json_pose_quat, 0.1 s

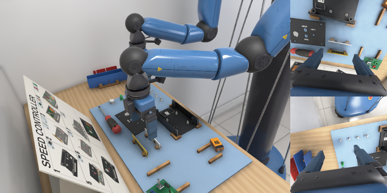R 389 -295 94, 0 0 -100, 0 100 0, 94. L 555 -2 98, 0 0 -100, 0 100 0, 94. Camera 774 460 566, -37 -73 -57, -85 52 -10
{"right": {"position": [0.389, -0.295, 0.094], "rotation": [0.000, 0.000, -1.000, 0.000], "gripper": 0.094}, "left": {"position": [0.555, -0.002, 0.098], "rotation": [0.000, 0.000, 1.000, 0.000], "gripper": 0.094}}

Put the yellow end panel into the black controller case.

{"left": {"position": [0.555, -0.002, 0.097], "rotation": [0.000, 0.022, 1.000, 0.000], "gripper": 0.054}}
